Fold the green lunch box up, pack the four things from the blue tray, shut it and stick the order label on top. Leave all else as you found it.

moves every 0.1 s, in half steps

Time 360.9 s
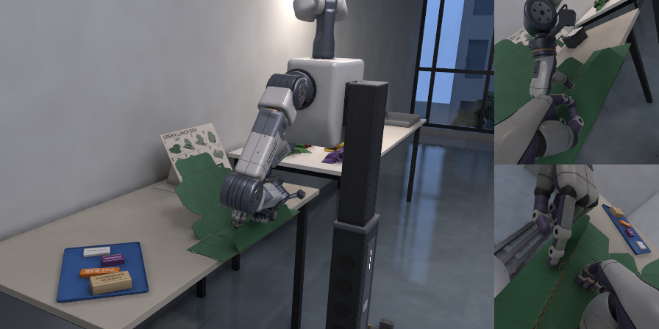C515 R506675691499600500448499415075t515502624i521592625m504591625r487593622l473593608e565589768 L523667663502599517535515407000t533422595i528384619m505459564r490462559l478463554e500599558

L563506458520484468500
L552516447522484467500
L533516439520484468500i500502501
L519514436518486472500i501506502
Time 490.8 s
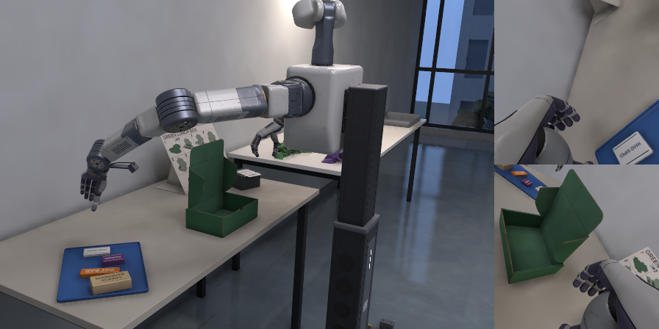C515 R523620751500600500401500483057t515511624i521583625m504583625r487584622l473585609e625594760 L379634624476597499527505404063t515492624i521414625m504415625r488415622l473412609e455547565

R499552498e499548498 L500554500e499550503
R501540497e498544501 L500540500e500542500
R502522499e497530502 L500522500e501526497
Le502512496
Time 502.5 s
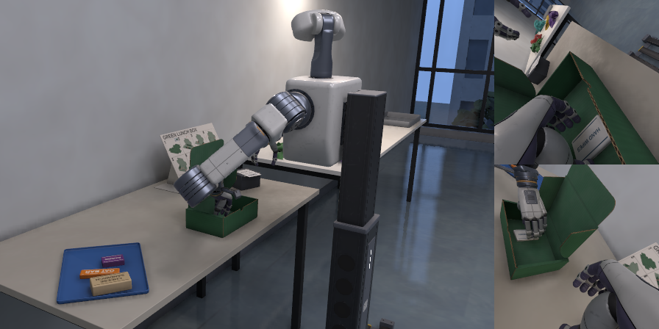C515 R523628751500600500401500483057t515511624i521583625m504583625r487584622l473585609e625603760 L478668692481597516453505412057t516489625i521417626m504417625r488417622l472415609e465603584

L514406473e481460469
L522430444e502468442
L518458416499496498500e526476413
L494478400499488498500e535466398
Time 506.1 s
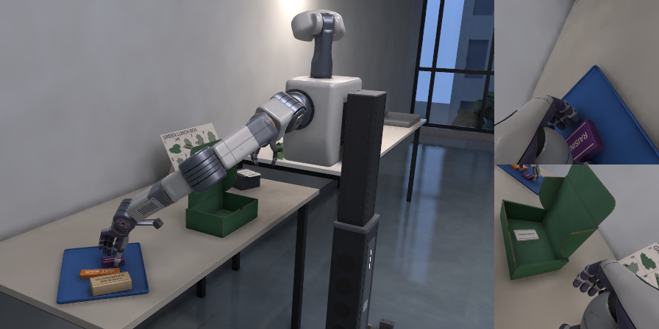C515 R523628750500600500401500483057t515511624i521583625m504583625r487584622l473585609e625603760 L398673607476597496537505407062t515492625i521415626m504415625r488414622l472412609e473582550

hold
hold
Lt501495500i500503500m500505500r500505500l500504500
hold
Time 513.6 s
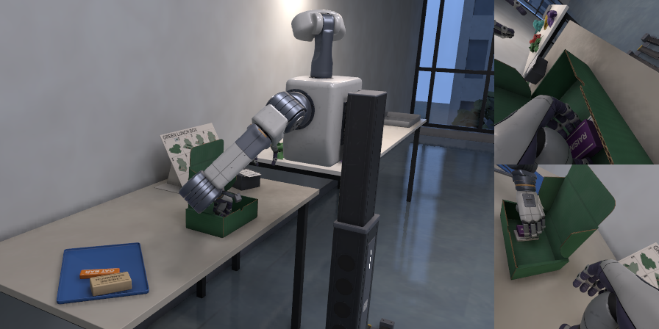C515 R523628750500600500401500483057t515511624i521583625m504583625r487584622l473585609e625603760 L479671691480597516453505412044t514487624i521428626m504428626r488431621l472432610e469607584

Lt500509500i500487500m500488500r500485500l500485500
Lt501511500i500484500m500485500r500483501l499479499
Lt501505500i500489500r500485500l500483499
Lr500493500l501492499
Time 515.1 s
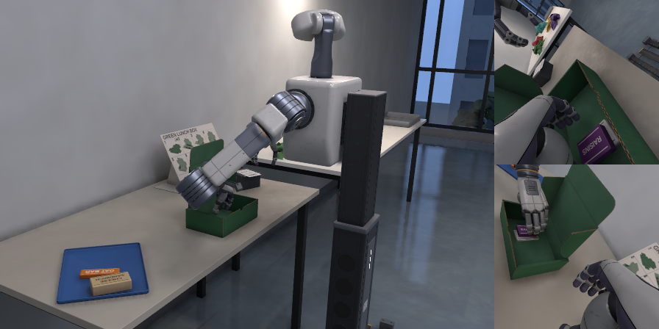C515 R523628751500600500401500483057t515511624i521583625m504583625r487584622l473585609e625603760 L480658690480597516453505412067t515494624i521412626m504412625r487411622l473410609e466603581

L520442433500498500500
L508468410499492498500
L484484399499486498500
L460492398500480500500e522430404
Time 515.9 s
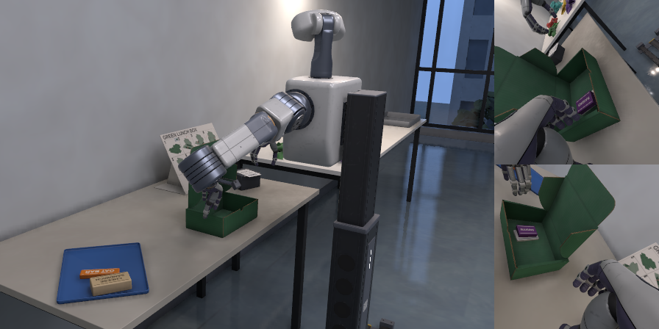C515 R523628751499600500401499483057t515511624i521583625m504583625r487584622l473585609e625603760 L471649657478597512472505404067t515494624i521412626m504412625r487411622l473410609e474578548

L433502405498478501500
L429504405498478501500
L428506408500478500500
L427504406500478500500
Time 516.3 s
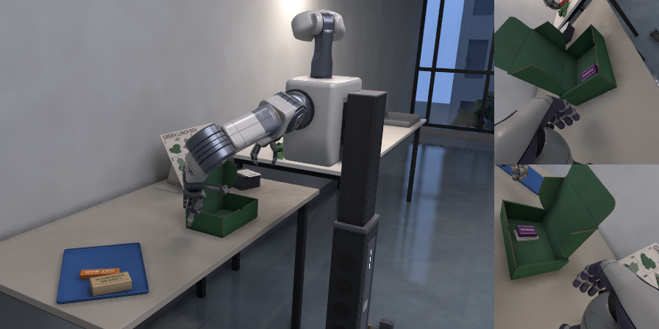C515 R523628750499600500401499483057t515511624i521583625m504583625r487584622l473585609e625603760 L456649635476597508489505401067t515494624i521412626m504412625r487411622l473410609e480563539

L428506408500478500500
L428506408500478500500
L432506410500478500500
L431504409498478501500
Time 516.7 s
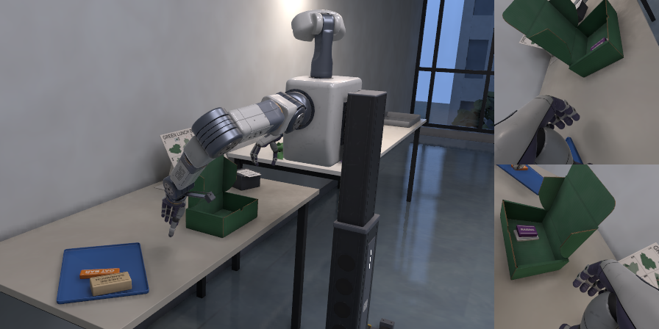C515 R523628750499600500401499483057t515511624i521583625m504583625r487584622l473585609e625603760 L442650617475597505504506400067t515494624i521412626m504412625r487411622l473410609e484553535

L430504411498480501500
L430504411500480500500
L431504409500478500500
L430504407500478500500
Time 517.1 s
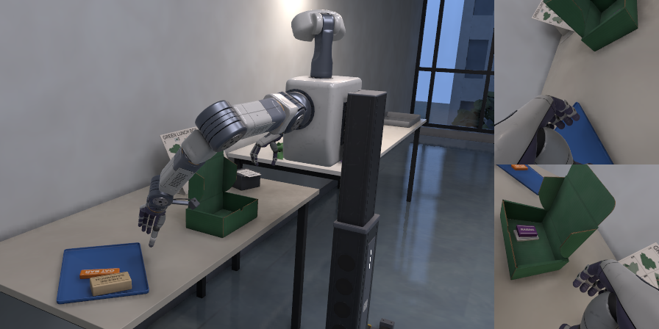C515 R523628751499600500401499483057t515511624i521583625m504583625r487584622l473585609e625603760 L430651601475597501516505401067t515494624i521412626m504412625r487411622l473410609e486549534

L430504407500478500500
L428504408500478500500
L429506410500478500500
L435506415500480500500
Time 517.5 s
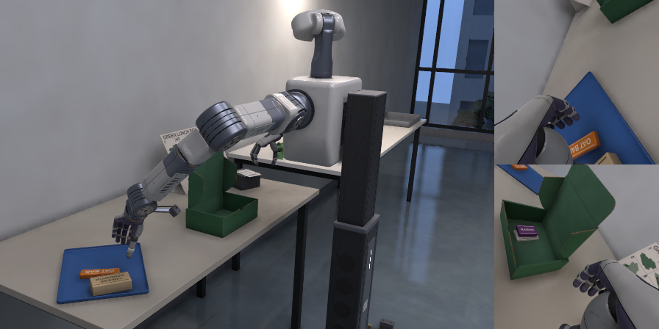C515 R523628750499600500401499483057t515511624i521583625m504583625r487584622l473585609e625603760 L414652580475597497533505406067t515494624i521412626m504412625r487411622l473410609e486550534

L449504433500484500500
L464502454498490501500
L482500478498494501500
hold
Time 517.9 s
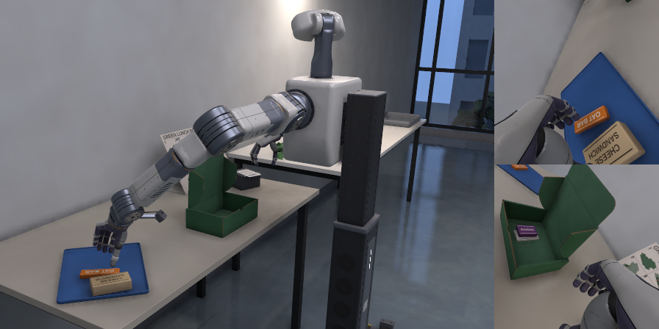C515 R523628750500600500401500483057t515511624i521583625m504583625r487584622l473585609e625603760 L406652570476597495540505409067t515494624i521412626m504412625r487411622l473410609e484553535

hold
hold
hold
L502520496t500504500i500496500m500496500r500496500l500497499
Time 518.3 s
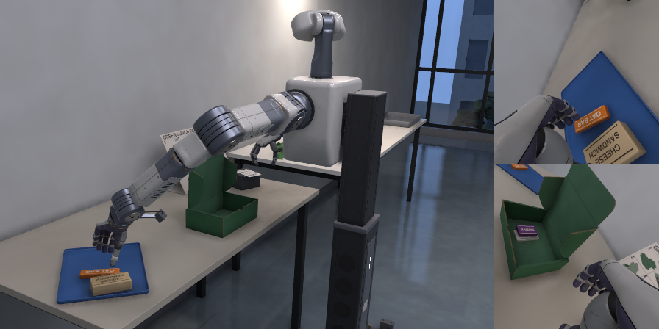C515 R523628750500600500401500483057t515511624i521583625m504583625r487584622l473585609e625603760 L406652570475597495541505409067t515494624i521412626m504412625r487411622l473410609e484553535

L503542493
L504566495
L501576494500498500500
L502572496
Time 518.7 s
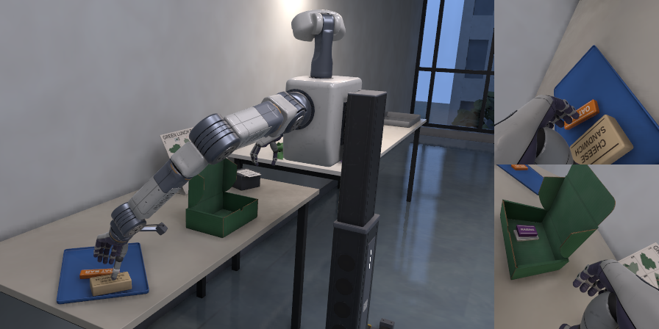C515 R523628750500600500401500483057t515511624i521583625m504583625r487584622l473585609e625603760 L407663569476597495541505409074t515498625i521409626m504408625r487407622l473407608e481559537

L502556499
L500534500
L500520500
hold
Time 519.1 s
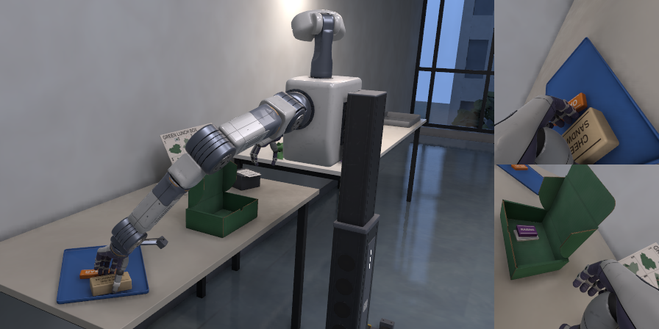C515 R523628750500600500401500483057t515511624i521583625m504583625r487584622l473585609e625603760 L407672568476597495541505409074t515498625i521409626m504408625r487407622l473407608e479565540

hold
L500500500
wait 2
Lt500495500i500503500m500505500r500505500l500504501
hold
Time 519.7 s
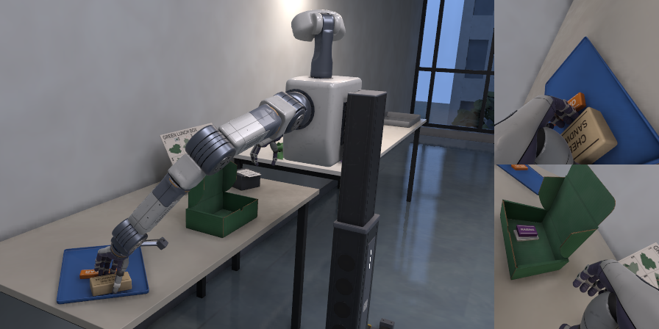C515 R523628750500600500401500483057t515511624i521583625m504583625r487584622l473585609e625603760 L407672569476597494541505409070t515496625i521410626m504411625r487410622l473410609e479566540

Li500504500m500505500r500505500l500506501
Lt500496500i500504500m500505500r500505500l500506500
Lt500496500i500504500m500505500r500505500l500506500
Lt500496500i500504500m500505500r500505500l500505500
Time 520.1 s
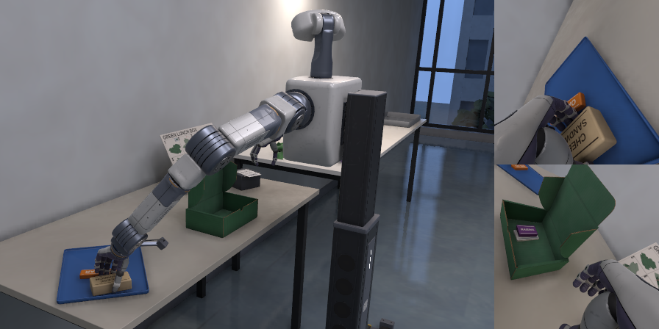C515 R523628750500600500401500483057t515511624i521583625m504583625r487584622l473585609e625603760 L407672568476597494541505409060t515491625i521415626m504417626r488416622l473417609e479566540

Lt500496500i500504500m500505500r500505500l500506500
Lt500496500i500504500m500505500r500505500l500506500
Lt500501500i500505500m500500499r500505500l500505500
Li500505500m500499500r500499500l500505500
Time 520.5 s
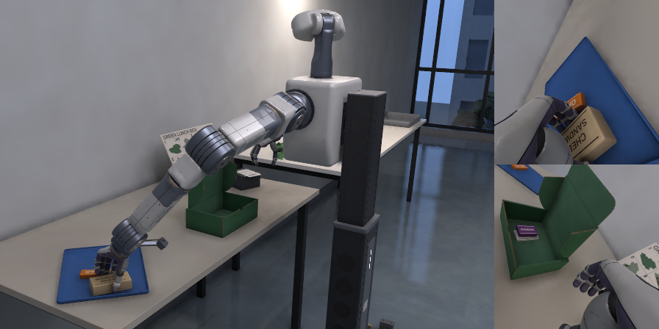C515 R523628750500600500401500483057t515511624i521583625m504583625r487584622l473585609e625603760 L407672569476597494541505409057t515491625i521420626m504420625r487421622l473424609e479566540

Li500505500l500505500
Lt500495500i500501500m500501500r500501500l500498500
Lt501489499i500503499m500503499r500501500
Lt501483499i499506499m500505499r500502500
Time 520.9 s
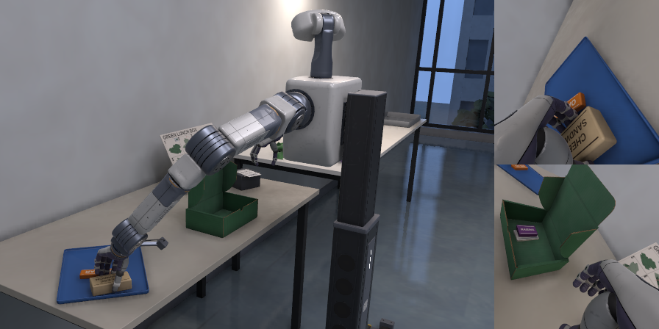C515 R523628750500600500401500483057t515511624i521583625m504583625r487584622l473585609e625603760 L407672568476597494541505409055t515490624i521421626m504420625r487420622l473424609e479566540

Li499508499r500502500
Lt500485499i500510499m500506500l500502500
Lr500503499
Lm500505499
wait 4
L500498500
L500492500
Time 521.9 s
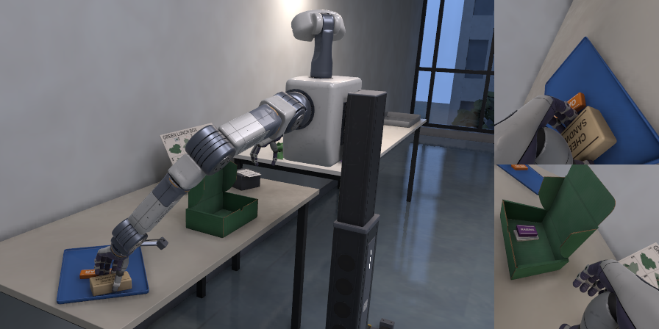C515 R523628750500600500401500483057t515511624i521583625m504583625r487584622l473585609e625603760 L407672569476597494541505409053t515490625i521421625m504421625r487421621l473425609e479565540

L500478500
L500458500
L500434500
L500410500
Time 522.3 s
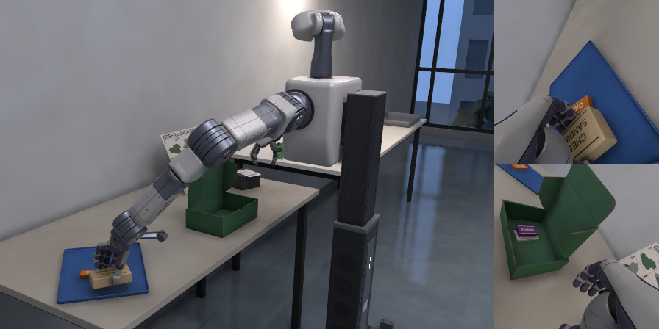C515 R523628750500600500401500483057t515511624i521583625m504583625r487584622l473585609e625603760 L407665568476597494542505409053t515490625i521422625m504421625r487421621l473425609e481560538

L500406500
L500420500
L500448500
L498476501
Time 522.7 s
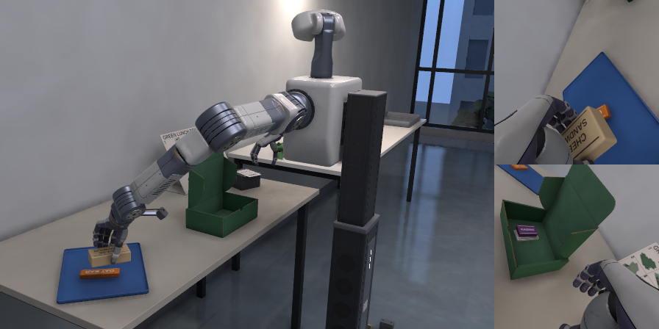C515 R523628751499600500401499483057t515511624i521583625m504583625r487584622l473585609e625603760 L407649568475597494542505409053t515490625i521422625m504421625r487421621l473425609e486550534

hold
hold
hold
L513498518500506500500
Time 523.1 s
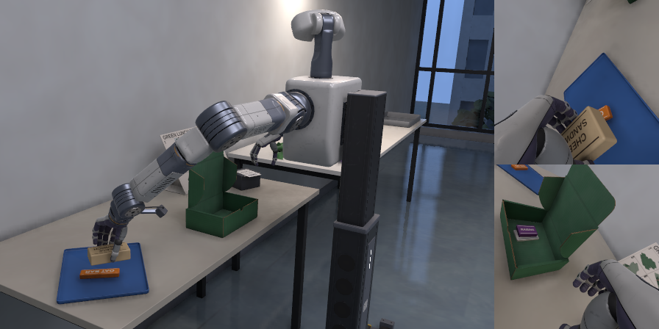C515 R523628750500600500401500483057t515511624i521583625m504583625r487584622l473585609e625603760 L407648569476597494541505409053t515490625i521422625m504421625r487421621l473425609e486550534

L531498538500510500500
L549498564500518500500
L563500581500522500500
L570500593500526500500
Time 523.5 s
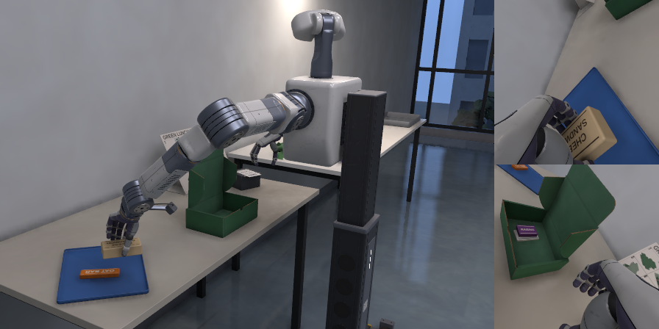C515 R523628750500600500401500483057t515511624i521583625m504583625r487584622l473585609e625603760 L415648580475597497531505405053t515490625i521422625m504421625r487421621l473425609e487547534

L571500595500526500500t499484498
L571498595500526500500
L571498595502526499500
L570498593502526499500
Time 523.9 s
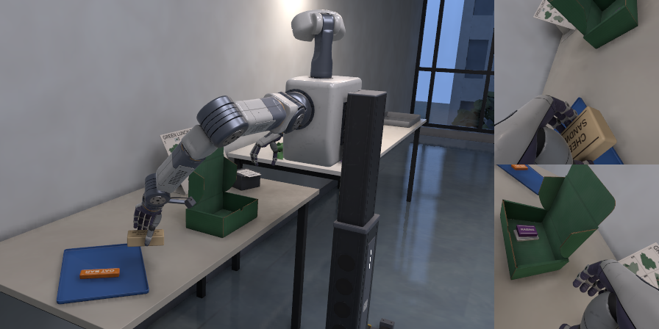C515 R523628750500600500401500483057t515511624i521583625m504583625r487584622l473585609e625603760 L428648596475597501516505401053t515490624i521422625m504421625r487421621l473425609e486547534

L571498595500526500500
L571500595500526500500
L569500596500528500500
L569498596500528500500
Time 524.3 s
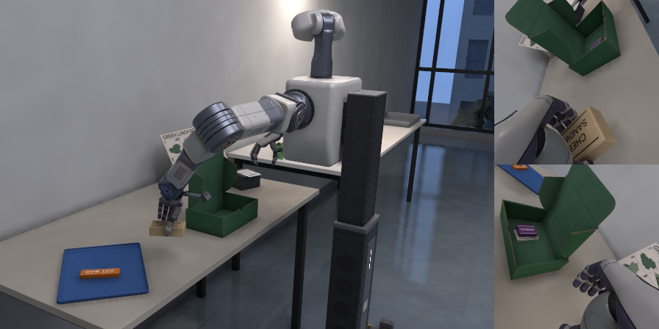C515 R523628751500600500401500483057t515511624i521583625m504583625r487584622l473585609e625603760 L443648618476597506496505400053t515490624i521422626m504421625r487421621l473425609e483552536

L569498596500526500500
L570498593500526500500
L570500593502526499500e478570525
L570498593502526499500
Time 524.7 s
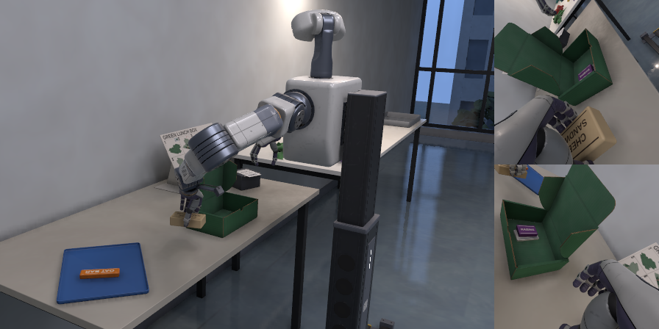C515 R523628750500600500401500483057t515511624i521583625m504583625r487584622l473585609e625603760 L457648637477597510477505403053t515490624i521422626m504421625r487421621l473425609e480565539

L568498594500524500500
L568500597500520500500
L564500599500514500500
L561500601500512500500
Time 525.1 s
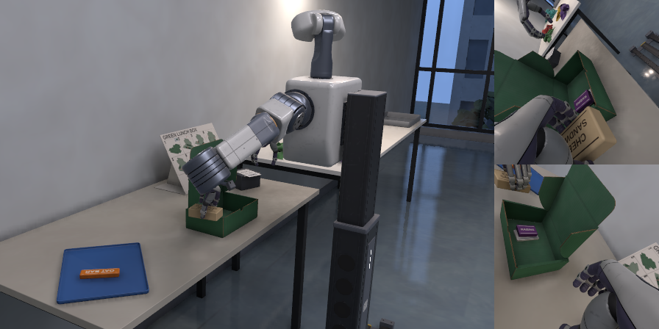C515 R523628750500600500401500483057t515511624i521583625m504583625r487584622l473585609e625603760 L469648654479597513465505406053t515490624i521422626m504421625r487421621l473425609e476583549

L561500601500510500500
L561502601500508500500e489590592
L563502600502508499500e493582599
L561500601503508501500
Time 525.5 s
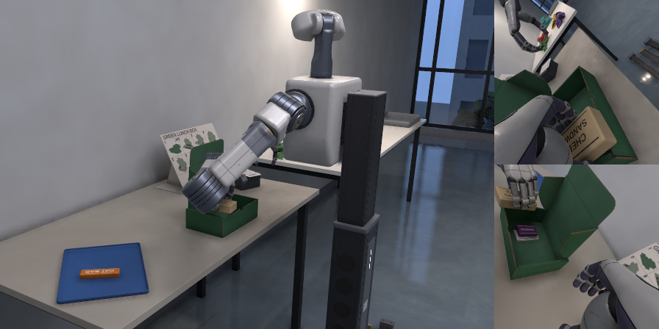C515 R523628750500600500401500483057t515511624i521583625m504583625r487584622l473585609e625603760 L483649677480597514458505409053t515490624i521422626m504421625r487421621l473425609e473602567

L560500599500508500500e520586608
L547502602500508500500
L529504600500506500500
L498508595501504502500
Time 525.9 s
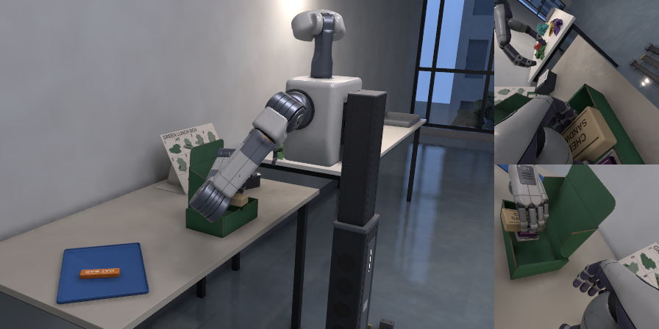C515 R523628750500600500401500483057t515511624i521583625m504583625r487584622l473585609e625603760 L492649697481597515454505411053t515490624i521422626m504421625r487421621l473425609e476616590

L474516587
L470538561
L479560534e506508525
L490576511e513510501
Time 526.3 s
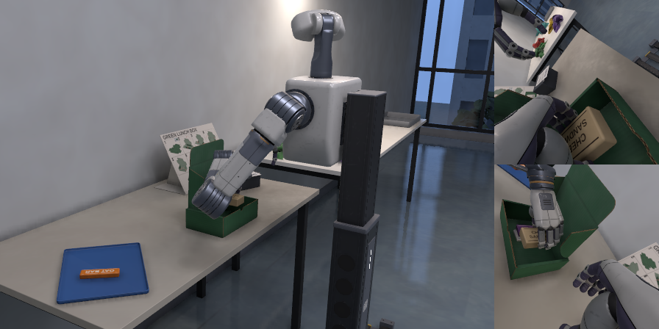C515 R523628751500600500401500483057t515511624i521583625m504583625r487584622l473585609e625603760 L488655709481597515453505412053t515490624i521422625m504421625r487421621l473425609e477619602

L495578503e517512497
L497568499
L497550499
L500532500
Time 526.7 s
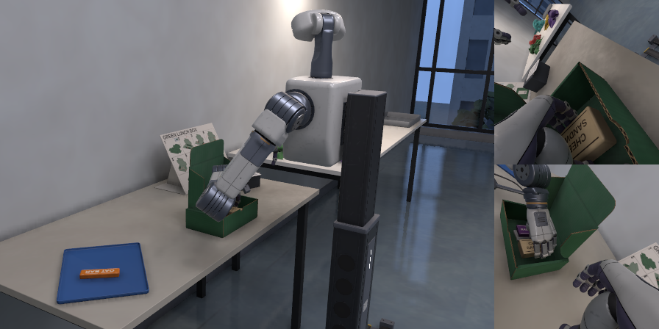C515 R523628750500600500401500483057t515511624i521583625m504583625r487584622l473585609e625603760 L487670710481597516453505412053t515490624i521422626m504421625r487421621l473425609e480621601

L500518500
Lt501484498i499509499r501501500
hold
hold
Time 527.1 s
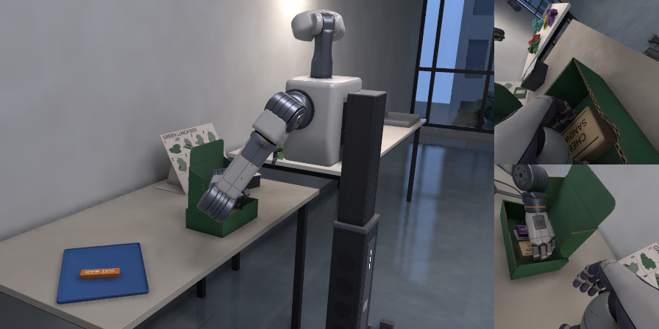C515 R523628750500600500401500483057t515511624i521583625m504583625r487584622l473585609e625603760 L487672710481597516453505412053t515490624i521421625m504421625r488421621l473425609e480621601

L500502500t500492500i500504500m500502500r500501500
Lt499500500i501500500m500501500r499500500
L502502499t500502500i500498500m500498500r500498500l500498500
Lt500504500i500496500m500496500r500496500l500495500
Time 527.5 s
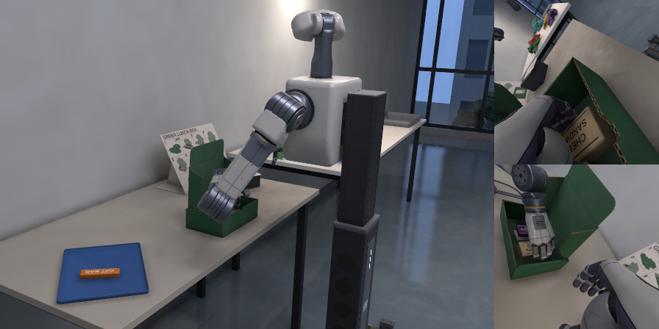C515 R523628750500600500401500483057t515511624i521583625m504583625r487584622l473585609e625603760 L487673711480597516453505412056t515491624i521421626m504421625r487420621l473425609e481622601

L500496500t500504500i500493500m500493500r500494500l500488500
L500484500t500502500i500495500m500495500l500488500
L500458500t500499500r500497500
L503434498l500498500e482486497
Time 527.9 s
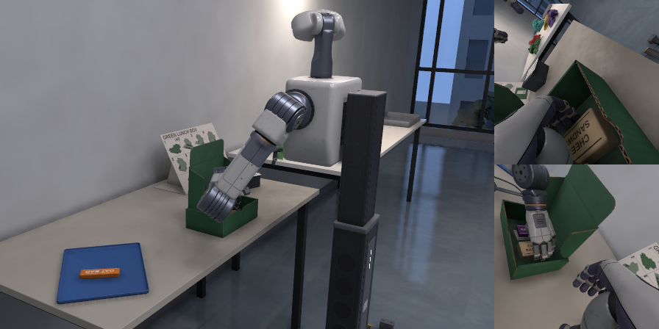C515 R523628751500600500401500483057t515511624i521583625m504583625r487584622l473585609e625603760 L487669710480597516453505412065t515494624i521414626m504414625r487414621l472411609e480621601

L510414489e477482493
L516408476t500499500e478482483
L527428448e491488459
L533454421499498498500e500488429
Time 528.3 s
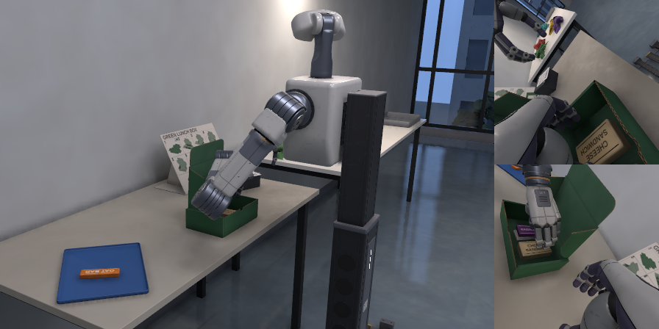C515 R523628751500600500401500483057t515511624i521583625m504583625r487584622l473585609e625603760 L489654707480597516453505412064t515493624i521414626m504414625r488414621l472411609e476618597

L511478401499494498500e509484405
L482488396500490500500e524482391
L455496394500486500500e522470385
L443498394500484500500e513450386
